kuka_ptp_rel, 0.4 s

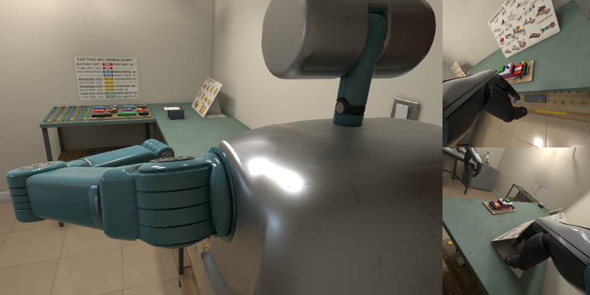R joints -23 36 46 136 76 -80 -11, 314 -372 166, 10 18 -98, 94 32 16, 14, tips 15 26 124, 15 67 125, 7 44 75. L joints 75 45 -82 104 70 -50 9, 495 121 123, 1 -1 -100, -62 78 -1, 11, tips 15 -29 124, 15 -64 125, 7 -44 74. Torso joints 363. Base. Camera -263 300 600, 88 -32 -35, -33 -94 4

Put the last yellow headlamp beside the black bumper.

R: PTP_REL {A1 0.96, A2 7.99, A3 -0.56, A4 -8.08, A5 -8.80, A6 0.16, A7 -2.93}
L: PTP_REL {A1 -2.18, A2 16.00, A3 -0.25, A4 8.11, A5 3.58, A6 4.62, A7 -4.67}
L: GRIP(10.1)
